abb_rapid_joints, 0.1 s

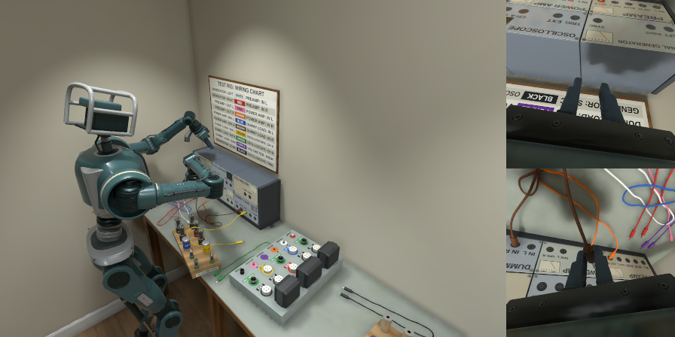R joints 81 6 -91 96 63 -75 52, 437 110 975, 29 26 -92, -65 76 0, 14. L joints 66 43 -39 100 55 -102 37, 566 272 1128, 50 0 -87, -2 100 -1, 29. Torso joints 446. Base. Camera -38 -1251 1779, 45 78 -44, 86 -51 -2
T_ROB_R: MoveAbsJ [81.2,6.3,-90.6,96.3,63.3,-74.7,52.3], vmax, fine, tool0;
T_ROB_R: g_MoveTo 13.6;
T_ROB_L: MoveAbsJ [66.2,43.2,-39.4,99.8,55.1,-101.9,37.1], vmax, fine, tool0;
T_ROB_L: g_MoveTo 28.5;
Set_torso [445.6];
Set_base [0.0,0.0,0.0];

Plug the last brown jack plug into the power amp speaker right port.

T_ROB_R: MoveAbsJ [80.9,7.2,-92.1,95.4,60.7,-75.7,60.0], vmax, fine, tool0;
T_ROB_R: g_MoveTo 0.0;
T_ROB_L: MoveAbsJ [66.0,43.2,-39.4,99.9,55.1,-101.7,37.1], vmax, fine, tool0;
Set_torso [446.9];
